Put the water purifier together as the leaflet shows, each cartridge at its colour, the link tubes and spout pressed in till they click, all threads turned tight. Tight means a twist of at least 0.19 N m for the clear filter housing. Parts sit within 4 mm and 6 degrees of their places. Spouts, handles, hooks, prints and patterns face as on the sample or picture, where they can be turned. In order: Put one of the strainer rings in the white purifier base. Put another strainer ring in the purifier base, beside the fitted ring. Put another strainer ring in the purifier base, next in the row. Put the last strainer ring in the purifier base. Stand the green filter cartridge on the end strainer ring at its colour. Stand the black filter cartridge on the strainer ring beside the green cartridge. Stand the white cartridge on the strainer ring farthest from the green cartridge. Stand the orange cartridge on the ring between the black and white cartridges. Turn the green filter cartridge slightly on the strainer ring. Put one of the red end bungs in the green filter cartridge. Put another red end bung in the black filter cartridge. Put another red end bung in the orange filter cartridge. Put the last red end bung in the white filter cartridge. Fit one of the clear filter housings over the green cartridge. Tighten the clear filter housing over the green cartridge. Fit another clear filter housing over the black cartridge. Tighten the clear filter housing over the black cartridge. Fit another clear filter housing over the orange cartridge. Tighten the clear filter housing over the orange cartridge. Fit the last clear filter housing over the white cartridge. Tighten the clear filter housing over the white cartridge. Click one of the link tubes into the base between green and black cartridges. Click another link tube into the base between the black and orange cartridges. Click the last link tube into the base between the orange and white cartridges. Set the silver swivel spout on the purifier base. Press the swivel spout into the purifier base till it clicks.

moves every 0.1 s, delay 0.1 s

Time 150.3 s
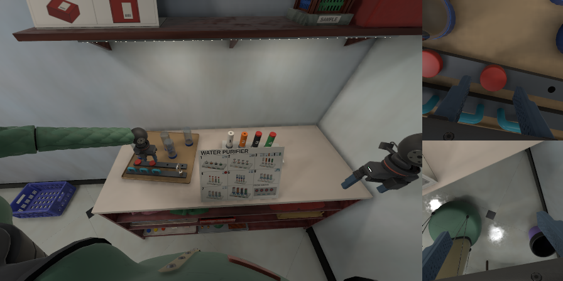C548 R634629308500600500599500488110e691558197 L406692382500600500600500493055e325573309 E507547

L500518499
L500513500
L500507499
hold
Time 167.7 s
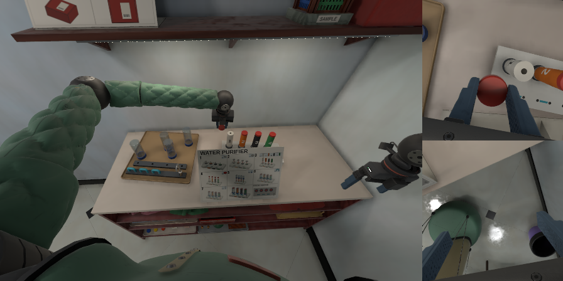C548 R633629307500600500599500488110e690558196 L519647411502597526600500494035e397568367 E507547

L532519511500501500500e541515509
L517524506
L504515502
L499505499
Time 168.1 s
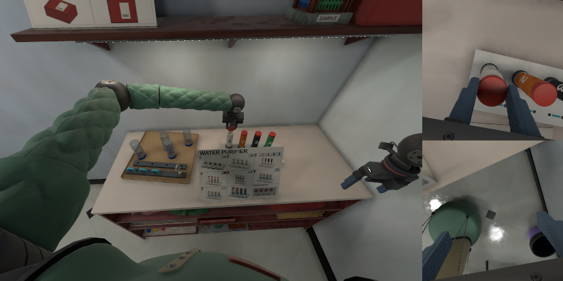C548 R632629307500600500599500488110e689558196 L528655414501597526600500493035e407574368 E507547

hold
hold
hold
hold
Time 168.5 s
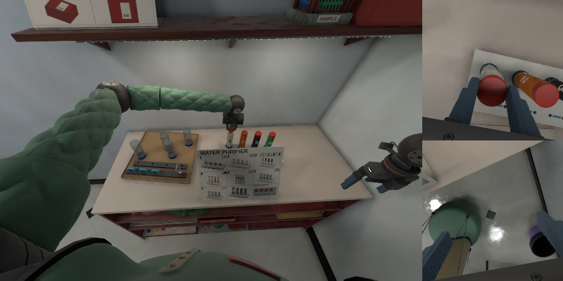C548 R633629307500600500599500488110e690558196 L528655415502597526600500493035e408574369 E507547

L499505500
L499512501
L499514501
L499511500
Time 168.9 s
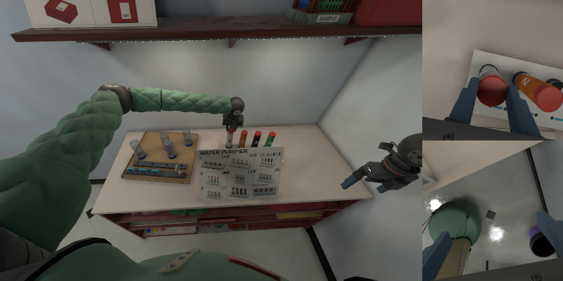C548 R632629307500600500599500488110e690558196 L528660415502597526600500493035e408576368 E507547

L498509498
L498509498
L498507499
L499505499
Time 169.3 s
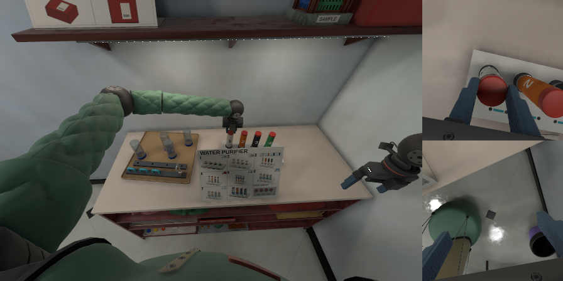C548 R632629308500600500599500488110e690558196 L528662415502597526600500493035e409578368 E507547

hold
hold
L499501499500500500537
L498499499e505500501
Le505499501
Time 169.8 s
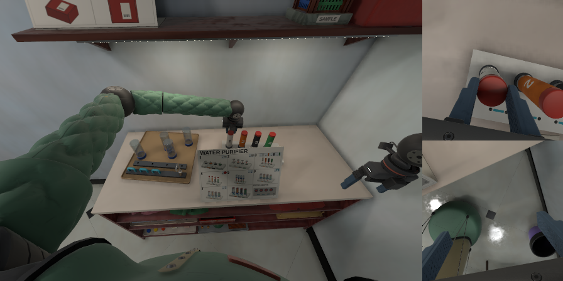C548 R632629308500600500599500488110e690558196 L528662415501597526600501493044e409578368 E507547

hold
L499497499
hold
hold
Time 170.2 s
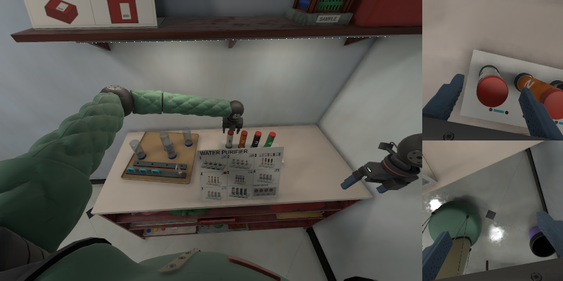C548 R632629307500600500599500488110e690558196 L528663415501597526600500493072e409577368 E507547

hold
hold
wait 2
L498498499
hold
